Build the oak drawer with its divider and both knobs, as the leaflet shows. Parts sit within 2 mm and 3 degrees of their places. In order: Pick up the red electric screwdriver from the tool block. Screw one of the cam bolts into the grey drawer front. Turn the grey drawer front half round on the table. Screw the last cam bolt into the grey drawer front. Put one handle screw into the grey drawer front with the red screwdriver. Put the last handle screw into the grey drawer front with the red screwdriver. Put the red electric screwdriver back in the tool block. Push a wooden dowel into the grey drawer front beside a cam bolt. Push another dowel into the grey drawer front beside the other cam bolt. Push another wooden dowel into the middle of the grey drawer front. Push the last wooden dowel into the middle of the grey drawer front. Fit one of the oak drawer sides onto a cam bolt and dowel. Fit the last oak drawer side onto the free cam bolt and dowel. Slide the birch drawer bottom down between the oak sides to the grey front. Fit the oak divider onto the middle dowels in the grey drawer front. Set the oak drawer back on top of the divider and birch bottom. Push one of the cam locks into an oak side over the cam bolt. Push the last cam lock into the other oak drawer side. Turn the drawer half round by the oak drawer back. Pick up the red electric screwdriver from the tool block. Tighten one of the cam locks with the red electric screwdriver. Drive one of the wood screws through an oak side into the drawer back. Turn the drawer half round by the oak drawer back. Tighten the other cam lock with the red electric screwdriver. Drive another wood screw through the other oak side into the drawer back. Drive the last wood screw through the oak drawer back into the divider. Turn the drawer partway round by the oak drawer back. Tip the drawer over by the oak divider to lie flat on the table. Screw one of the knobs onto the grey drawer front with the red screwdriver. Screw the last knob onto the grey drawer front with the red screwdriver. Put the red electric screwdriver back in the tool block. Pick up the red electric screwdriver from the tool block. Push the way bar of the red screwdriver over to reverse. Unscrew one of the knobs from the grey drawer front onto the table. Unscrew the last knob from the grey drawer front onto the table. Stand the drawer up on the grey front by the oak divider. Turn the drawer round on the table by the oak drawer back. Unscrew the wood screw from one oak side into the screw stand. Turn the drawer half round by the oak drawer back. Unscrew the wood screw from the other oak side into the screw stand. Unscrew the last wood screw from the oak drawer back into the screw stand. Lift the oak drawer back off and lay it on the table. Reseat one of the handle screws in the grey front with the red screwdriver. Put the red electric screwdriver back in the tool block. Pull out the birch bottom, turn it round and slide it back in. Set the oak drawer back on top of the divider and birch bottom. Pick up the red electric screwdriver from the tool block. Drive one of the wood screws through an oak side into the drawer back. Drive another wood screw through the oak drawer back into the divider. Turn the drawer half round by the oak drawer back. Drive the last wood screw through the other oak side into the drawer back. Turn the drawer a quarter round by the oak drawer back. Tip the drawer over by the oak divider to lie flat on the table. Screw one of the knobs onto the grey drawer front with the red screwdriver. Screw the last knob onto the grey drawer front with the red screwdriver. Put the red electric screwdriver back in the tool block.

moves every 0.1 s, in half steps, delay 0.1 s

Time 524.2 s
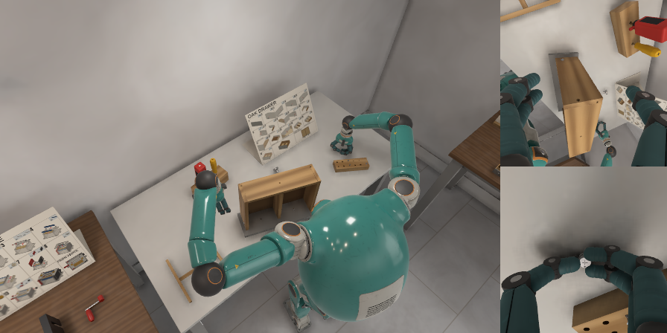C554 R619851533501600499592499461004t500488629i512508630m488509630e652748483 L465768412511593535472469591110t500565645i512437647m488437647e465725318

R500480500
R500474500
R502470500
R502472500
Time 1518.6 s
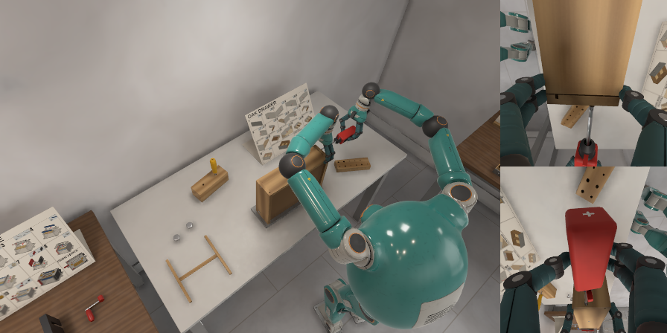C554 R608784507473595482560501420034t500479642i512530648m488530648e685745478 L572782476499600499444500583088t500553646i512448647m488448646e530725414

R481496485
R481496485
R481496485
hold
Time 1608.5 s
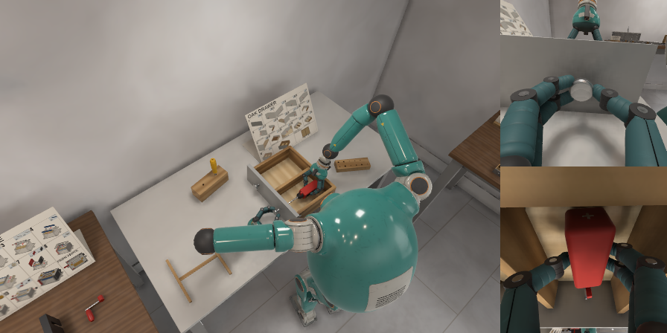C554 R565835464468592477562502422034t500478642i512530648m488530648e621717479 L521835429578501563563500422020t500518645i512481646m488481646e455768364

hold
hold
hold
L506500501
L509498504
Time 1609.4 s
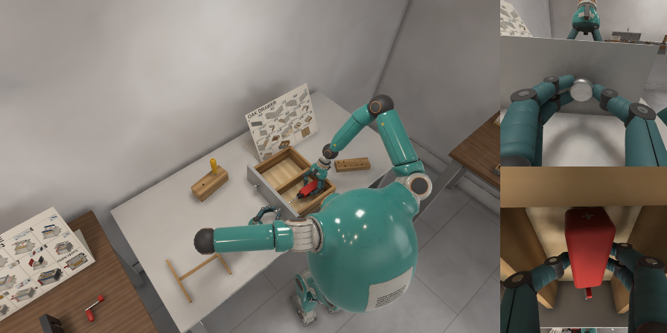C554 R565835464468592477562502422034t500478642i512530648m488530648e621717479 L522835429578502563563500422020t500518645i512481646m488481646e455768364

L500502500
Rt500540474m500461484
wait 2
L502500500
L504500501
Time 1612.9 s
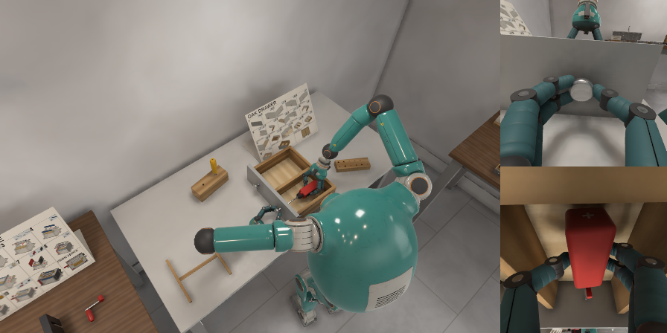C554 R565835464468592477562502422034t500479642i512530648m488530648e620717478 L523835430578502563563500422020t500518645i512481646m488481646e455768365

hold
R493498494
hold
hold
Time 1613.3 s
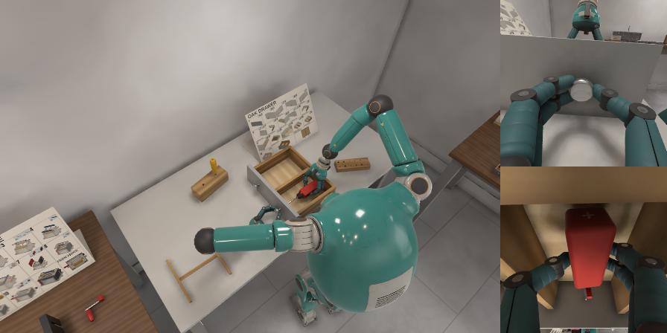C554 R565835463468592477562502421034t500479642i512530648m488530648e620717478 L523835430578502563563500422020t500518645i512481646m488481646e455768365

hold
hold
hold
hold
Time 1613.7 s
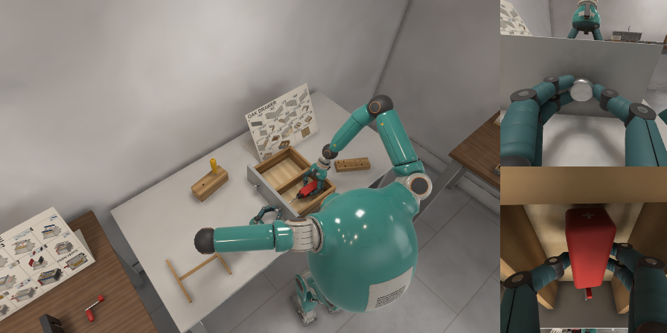C554 R565835464468592477562502421034t500479642i512530648m488530648e620717478 L523835430578502563563500422020t500518645i512481646m488481646e455768365

hold
hold
hold
hold
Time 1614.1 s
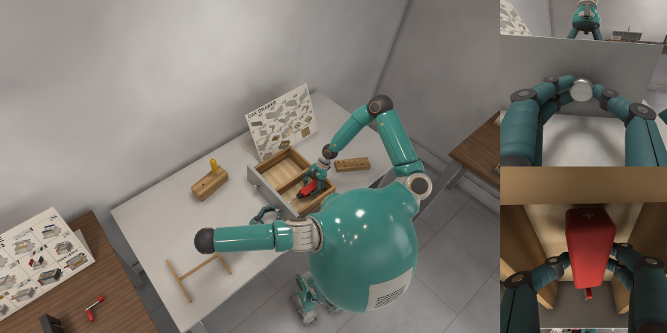C554 R565835464468592477562502421034t500479642i512530648m488530648e620717478 L523835430578502563563500422020t500518645i512481646m488481646e455768365

hold
hold
hold
hold
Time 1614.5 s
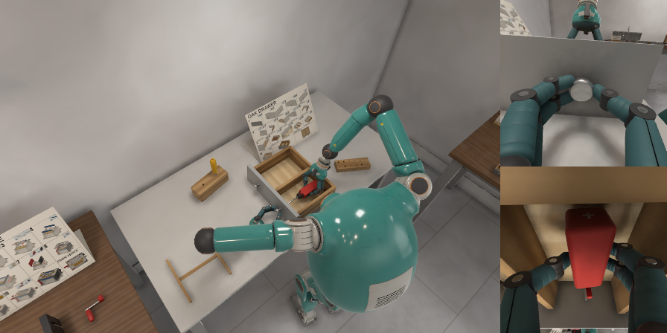C554 R565835464468592477562502421034t500479642i512530648m488530648e620717478 L523835430578502563563500422020t500518645i512481646m488481646e455768365

hold
hold
hold
hold
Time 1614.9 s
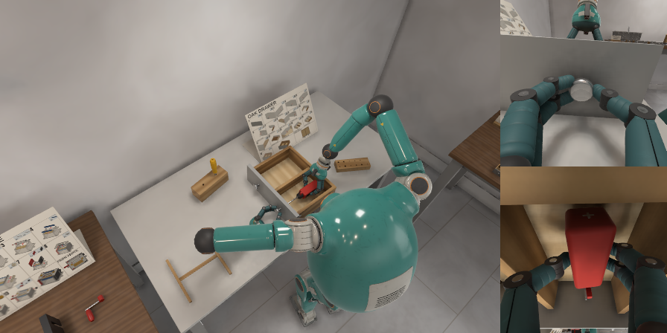C554 R565835464468592477562502421034t500479642i512530648m488530648e620717478 L523835430578502563563500422020t500518645i512481646m488481646e455768365

hold
R491496494
hold
R493498494
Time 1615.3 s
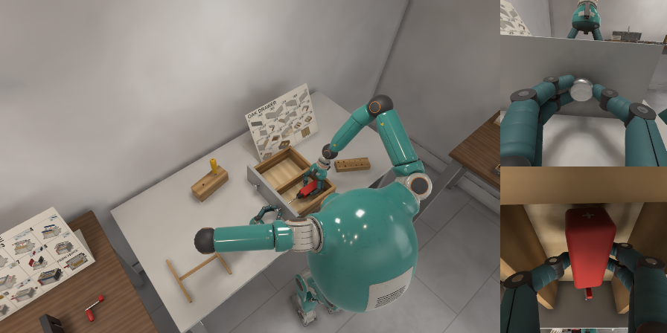C554 R565835464468592477562502421034t500479642i512530648m488530648e620717478 L523835430578502563563500422020t500518645i512481646m488481646e455768365

hold
hold
hold
L504500501
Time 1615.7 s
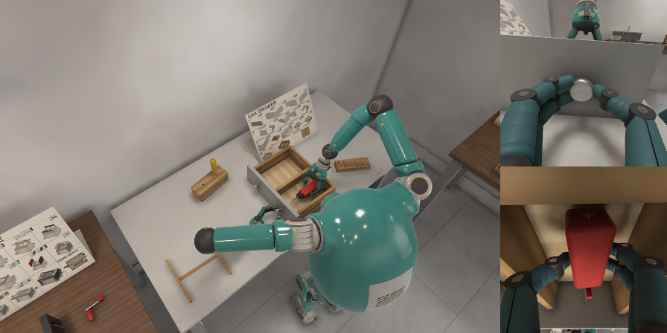C554 R565835464468592477562502422034t500479642i512530648m488530648e620717478 L523835430578502563563500422020t500518645i512481646m488481646e455768365

hold
hold
R492496492
R490496491
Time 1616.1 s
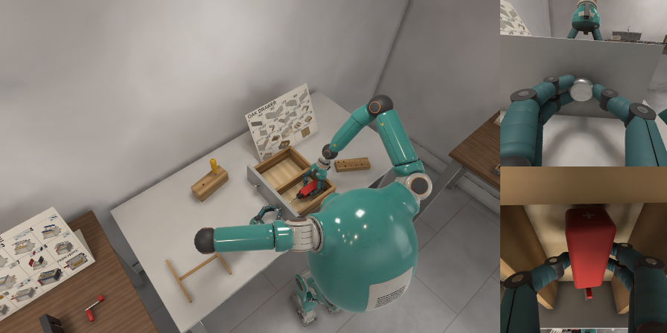C554 R565835464468592477562502421034t500479642i512530648m488530648e620717478 L523835430578502563563500422020t500518645i512481646m488481646e455769365

R488496491
R488496491
R488496491
R488496491
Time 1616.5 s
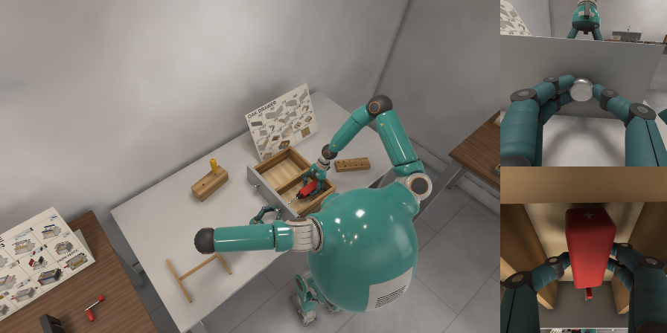C554 R564835463468592477562502421034t500479642i512530648m488530648e619716478 L523835430578502563563500422020t500518645i512481646m488481646e455768365

R488496491
R488496491
R486498491
hold
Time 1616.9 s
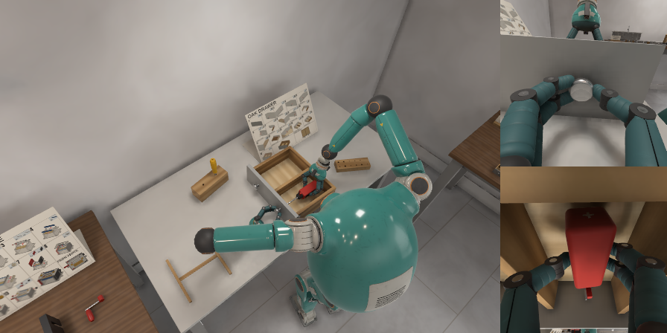C554 R564835463468592477562501422034t500479642i512530648m488530648e619716478 L523835430578502563563500422020t500518645i512481646m488481646e455768365

R488496491t500537479i500460482m500459482
R488496489
hold
R486496491
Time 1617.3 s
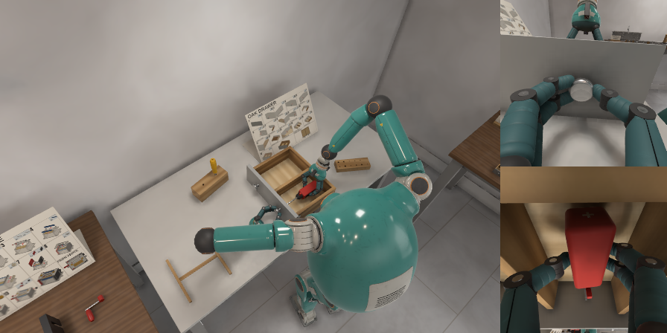C554 R564835463468592477562502422034t500478642i512530648m488530648e619716478 L523835430578502563563500422020t500518645i512481646m488481646e455768365

R486496491
hold
hold
hold
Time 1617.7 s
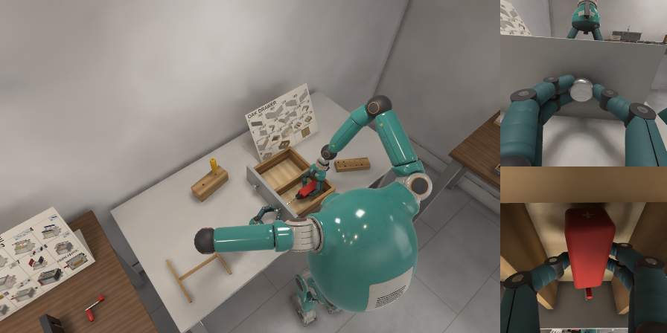C554 R564835463468592477562501421034t500478642i512530648m488530648e618716478 L523835430578502563563500422020t500518645i512481646m488481646e455768365

hold
R486496491
hold
hold
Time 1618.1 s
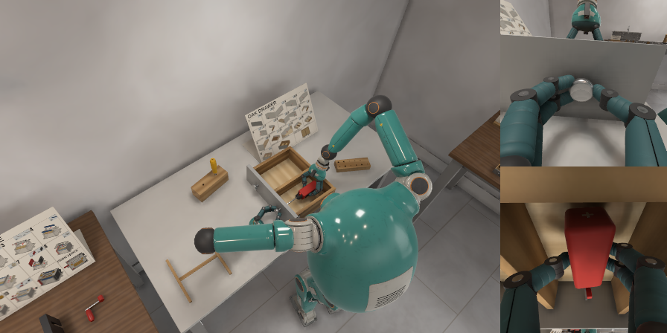C554 R563835462468592477562501422034t500478642i512530648m488530648e618716478 L523835430578502563563500422020t500518645i512481646m488481646e455768365

R488496489
R488496489
hold
hold
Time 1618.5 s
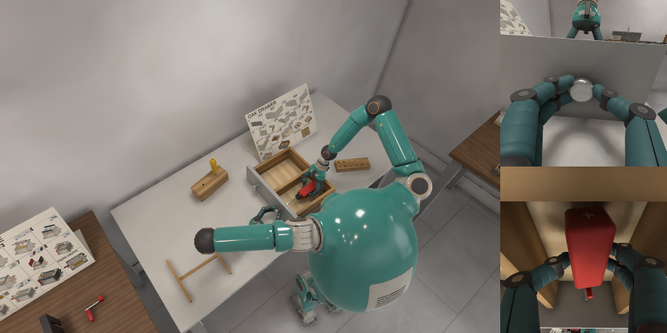C554 R563835462468592477562503422034t500478642i512530648m488530648e618716477 L523835430578502563563500422020t500518645i512481646m488481646e455768365

R497498497
R507498504
R516500510
R519500515
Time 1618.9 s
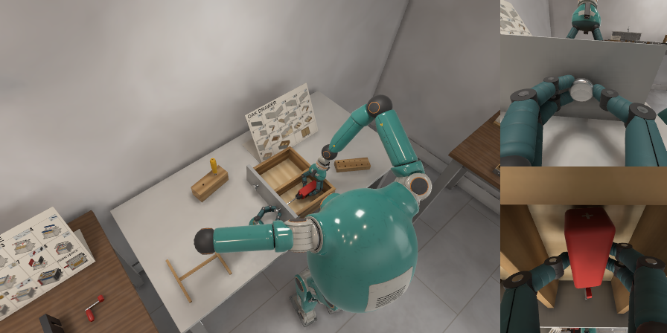C554 R564835463468592477562502422034t500478642i512530647m488530648e619716478 L523835430578502563563500422020t500518645i512481646m488481646e455768365

R514498511
hold
hold
hold
L500500500
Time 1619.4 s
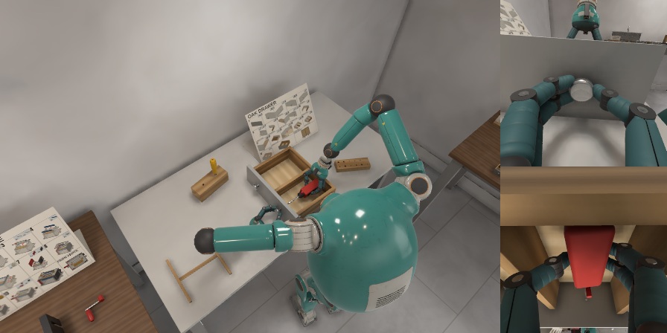C554 R566835465468592477562502422034t500478642i512530647m488530648e622717479 L523835430578502563563500422020t500518645i512481646m488481646e455769365

hold
hold
hold
L500500500
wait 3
Lt500476489i500523490m500521491
Lt500493498i500507498m500507498
Lt500501500i500499500m500499500
Lt500502500i500498500m500498500
Lt500503500i500497500m500497500
Lt500504500i500496500m500496500
Lt500513500i500487500m500487500
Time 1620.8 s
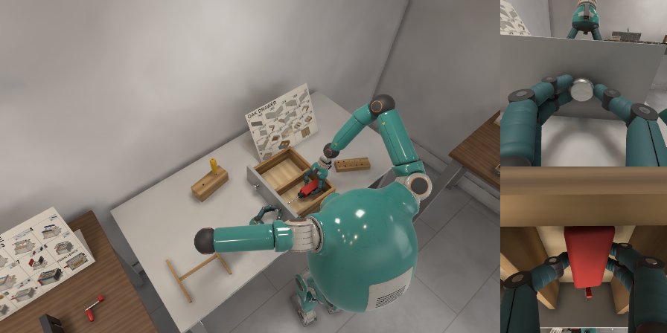C554 R566835465468592477562502422034t500478642i512530647m488530648e622717479 L523835430578501563563500422026t500522645i512478647m488478646e455769365

Li500490500m500489500
Lt500508500
hold
Lt500501500
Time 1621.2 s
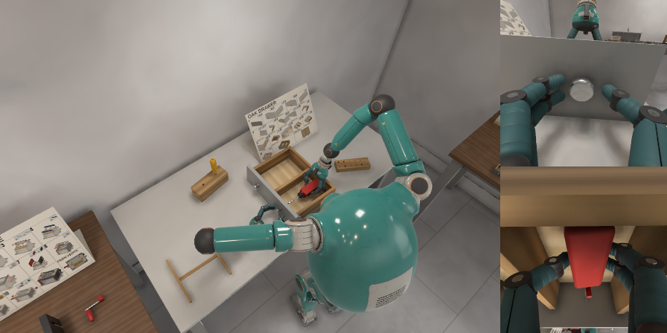C554 R566835465468592477562502422034t500478642i512530647m488530648e622717479 L523835430578501563563500422047t500533645i512468647m488468647e455769365

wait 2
L493500494
L483498486
L469496474504502501500
L460492468509504504500
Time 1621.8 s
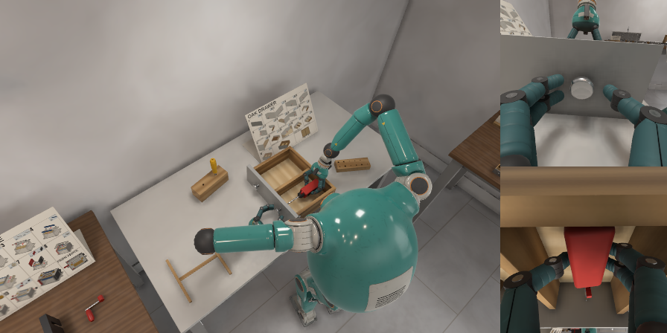C554 R566835465468592477562502422034t500478642i512530647m488530648e622717479 L522835429578502563563500422050t500534645i512467647m488467647e455768364

L468480478520508511500
L483466492535512516500
L497452505546518521500
L503446513551520526500
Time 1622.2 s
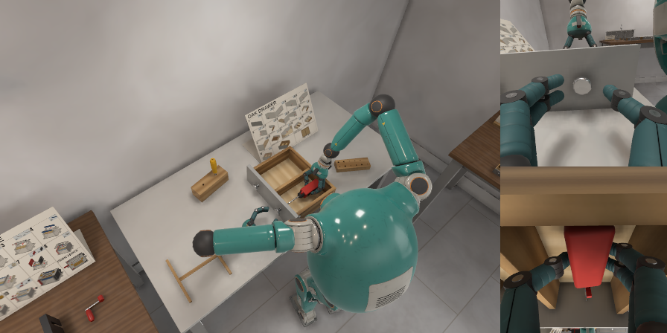C554 R566835465468592477562502422034t500478642i512530647m488530648e622717479 L515831424581498558558517420050t500534645i512467647m488467647e455764361

L507446516553520527500
L509448514554520525500
L506450510554518523500
L504454507555518521500
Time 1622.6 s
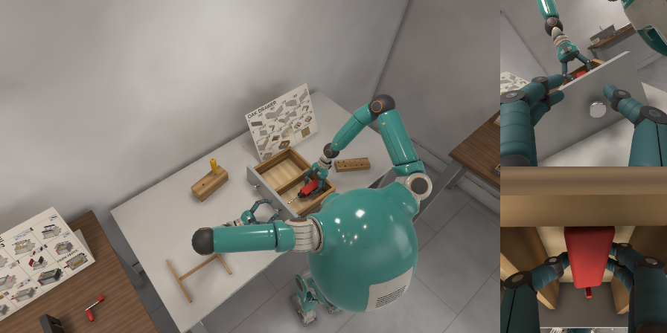C554 R566835465468592477562502422035t500478642i512530647m488530648e622717479 L517819426590495544539557427050t500534645i512467647m488467647e455759361

L503458507557518521500
L503458505557518521500e500480508
L503460503555518519500
L503460503555518519500
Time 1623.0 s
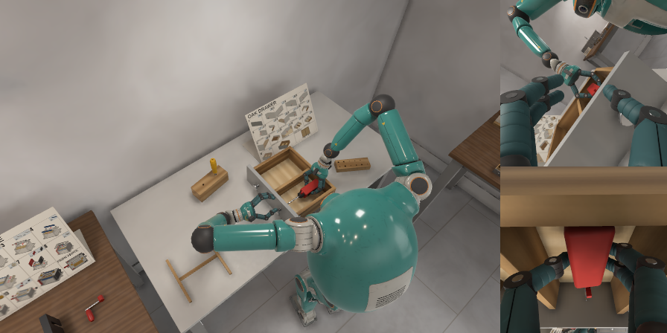C554 R566835465468592477562502422035t500478642i512530647m488530648e622717479 L518811427595494531521584450050t500534645i512467647m488467647e455756362

L501464502556518517500
L500466500556520515500
L500474500556520515500
L500474500558522516500
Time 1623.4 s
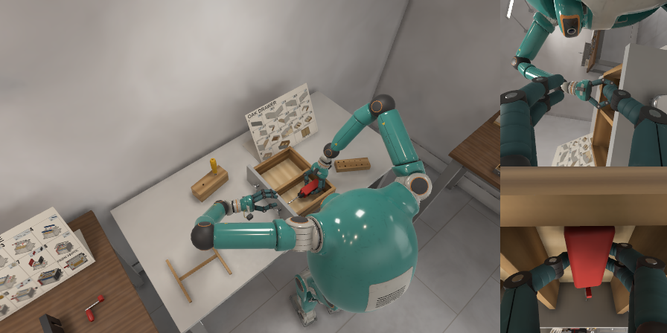C554 R566835465468592477562502422035t500478642i512530647m488530648e622717479 L518802427599498516504599488050t500534645i512467647m488467647e455753363

L500476498556522513500
L499476498555520511500
L499478498557520511500
L497482497557522511500
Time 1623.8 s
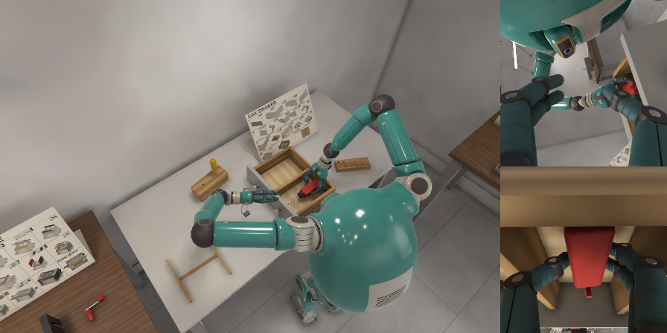C554 R566835465468592477562502422035t500478642i512530647m488530648e622717479 L518796427600506499495593535050t500534645i512467647m488467647e455752364

L497486497557524511500
L497488497555526509500e501492515
L497490497553526508500
L497492497554524506500
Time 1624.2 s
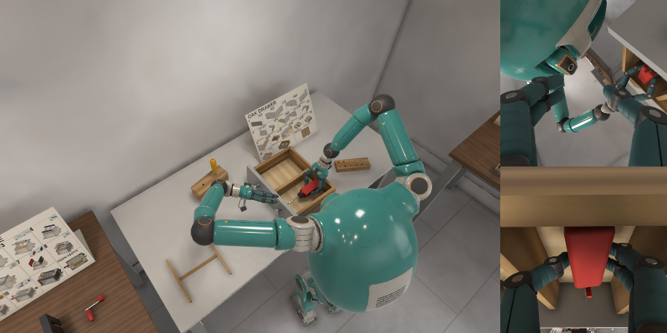C554 R566835465468592477562502422035t500478642i512530647m488530648e622717479 L517793426598517487498570572050t500534645i512467647m488467647e455750366

L497494497556526507500
L495494497556528507500
L494496501556530507500
L496500501552530506500
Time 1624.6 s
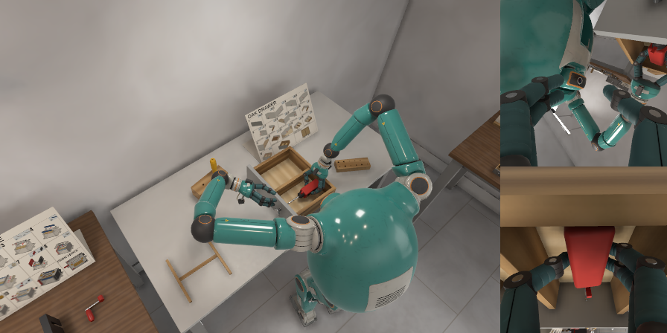C554 R566835465468592477562502422035t500478642i512530647m488530648e622717479 L516792425593530477512535593050t500534645i512467647m488467647e455749368

L494502501552530506500
L494504501552530506500
Rt500539477i500461483 L493504503552534506500
L493504503552536506500e501492506
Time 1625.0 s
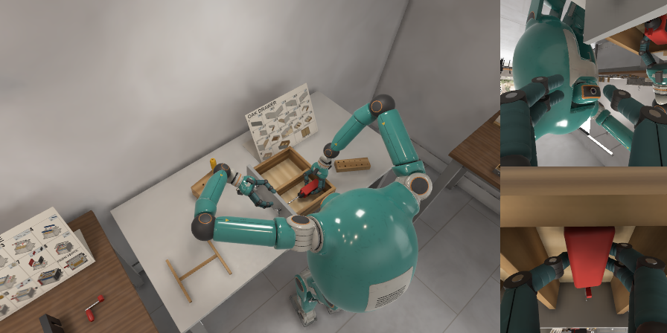C554 R566835465468592477562502422035t500478642i512530647m488530648e622717479 L515793425585544472532498595050t500534645i512467647m488467647e455749369

L493504504552536508500
L493506504550536508500
L492506506548538507500
L492508508548540507500
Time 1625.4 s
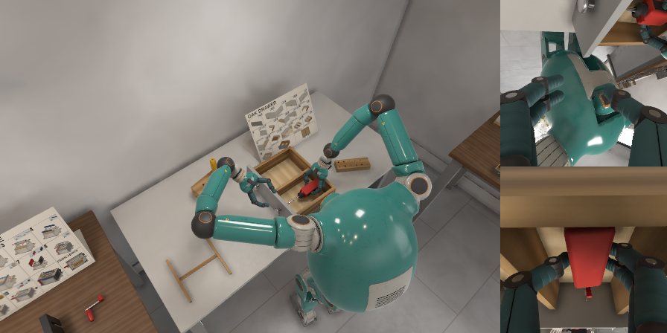C554 R566835465468592476562502422034t500478642i512530647m488530648e622717479 L513794426576558470554470579050t500534645i512467647m488467647e455748370

L492508508548540507500
L494508509546540507500
L493508511543542508500
L493506513543544510500
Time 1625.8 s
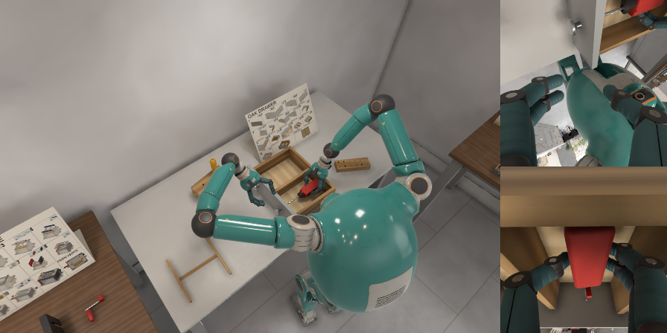C554 R566835465468592477562502422034t500478642i512530647m488530648e622717479 L511796427564572473575451545050t500534645i512467647m488467647e455748371

L492504515542544512500e501488502
L492504515542544514500
L492504517542546514500
L492504517540546513500
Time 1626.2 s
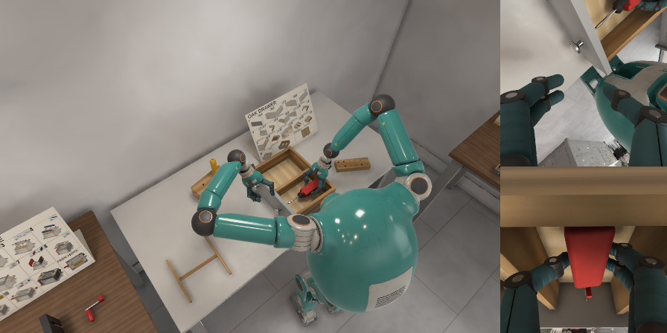C554 R566835465468592476562502422034t500478642i512530647m488530648e622717479 L509798431550584479586450502050t500534645i512467647m488467647e456746372

L494502517538546515500
L494498517535546516500
L495494519535548518500
L495494521534548520500
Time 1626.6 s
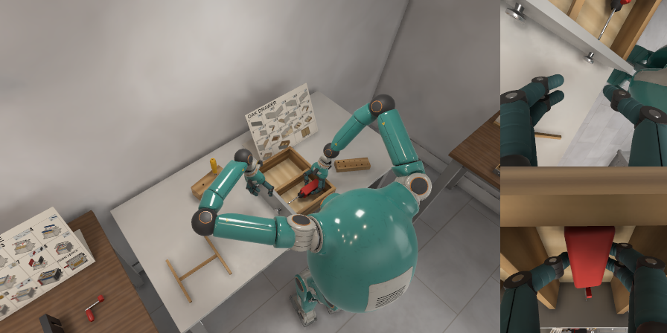C554 R566835465468592477562502422034t500478642i512530647m488530648e622717479 L507799435532594492583468454050t500534645i512467647m488467647e456745372

L495502519532546520500
L496514518528540519500
L495542511520528513500
L499564506513516507500
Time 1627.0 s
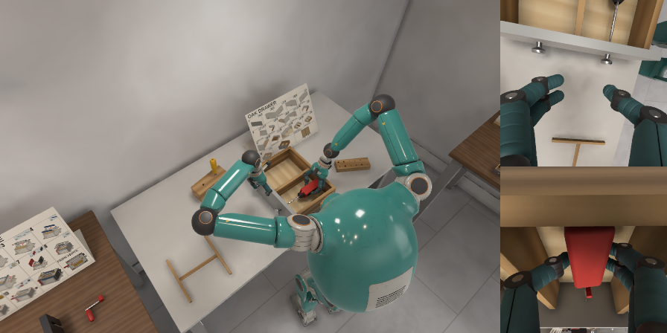C554 R566835465468592477562502422034t500478642i512530647m488530648e622717479 L506799440518598507565494424050t500534645i512467647m488467647e456745372

L500562502505508503500e498516500
L500544500
L500522500
L500510498
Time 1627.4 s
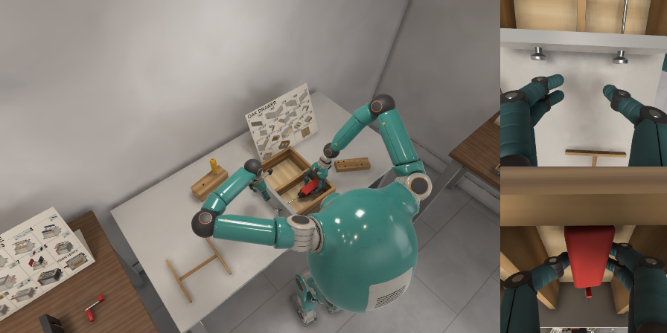C554 R566835465468592477562502422034t500478642i512530647m488530648e622716479 L505811441515598511558500419050t500534645i512467647m488467647e455749372

hold
hold
R500488500 L492486500500490498500
R500474500 L481468502501480496500
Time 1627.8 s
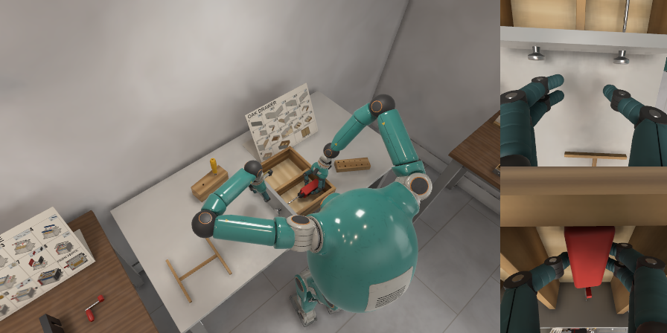C554 R566835465468592477562502422034t500478642i512530647m488530648e622717479 L506812441515598511559500419050t500534645i512467647m488467647e455749372

R500454500 L469446503504466493500
R500438500 L458428503504452491500
R500422500 L451414501505444489500
R500416500 L446408502505440489500
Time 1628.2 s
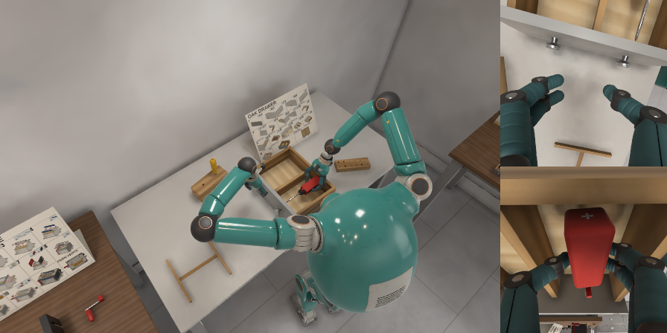C554 R566826465468592477562502422034t500478642i512530647m488530648e625710476 L499802441517597517576498436050t500534645i512467647m488467647e456743364

R500416500 L446406504505438489500
R500422500 L446410504505440489500
R500440502e533476483 L450414503505444489500
R500458502e530490495 L454420502505448489500
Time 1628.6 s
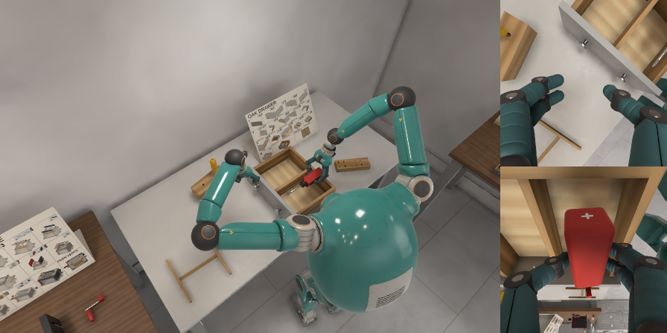C554 R566811464468592477562502422034t500478642i512530647m488530648e633699469 L489784442516595526595493470050t500534645i512467647m488467647e459735354

Re516498500 L467442502504462493500
R500492500 L477462501503476497500
L489484502500488498500
hold
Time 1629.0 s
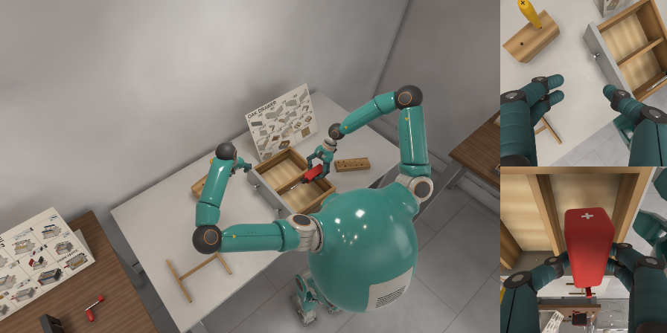C554 R566804465468592476562502422034t500478642i512530647m488530648e636697468 L480769443512593534599486502050t500534645i512467647m488467647e461732351

hold
hold
hold
hold
B501502501
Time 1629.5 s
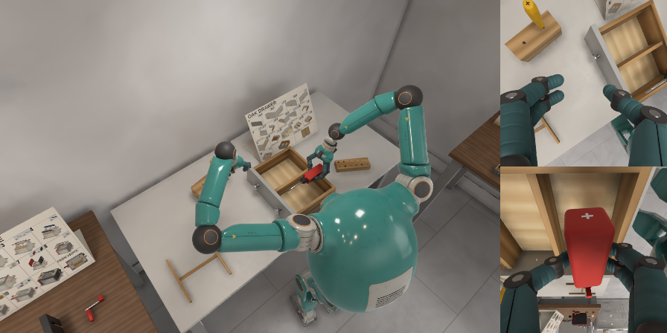C554 R566803465468592476562502422034t500478642i512530647m488530648e636697468 L480768443511593535599486505050t500534645i512467647m488467647e461732351

B502506503
B503511506
B504515508
B505519510
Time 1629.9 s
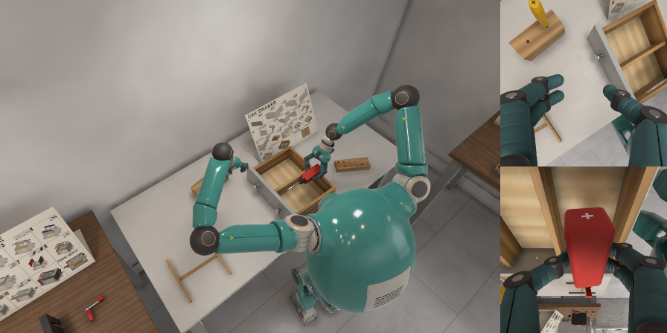C554 R563804464468592476563502422034t500478642i512530647m488530648e633697468 L477768442511593535599486506050t500534645i512467647m488467647e458732350

B506523512
B507526514
B508529515
B508532517
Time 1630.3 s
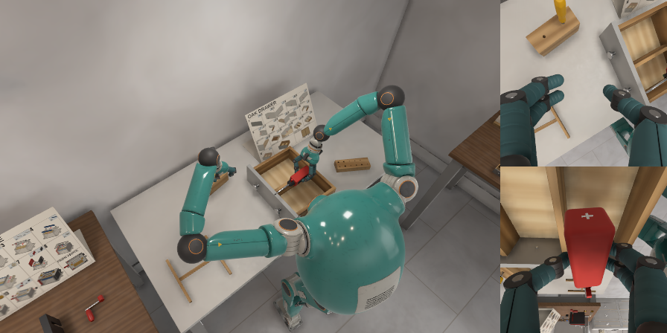C554 R548803461469592475566502425034t500478642i512530647m488530648e620697468 L463768435510593535598486510050t500534645i512467647m488467647e450732344

B509534518
L499500498 B510536519
B510537520
B510538520
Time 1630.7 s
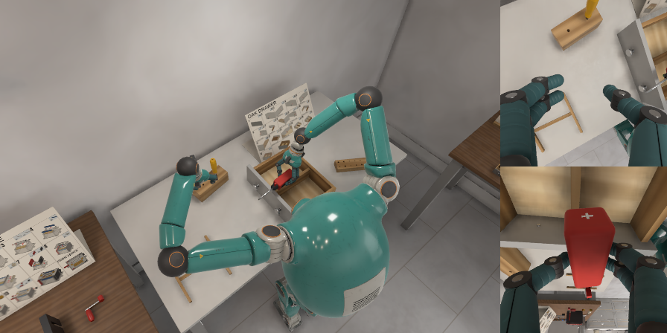C554 R531803457470592473570502428034t500478642i512530647m488530648e600697467 L447768427508593536598486515050t500534645i512467647m488467647e437732334

R500498500 B510538520
R500498500 B510538520
B510538521
B509536520
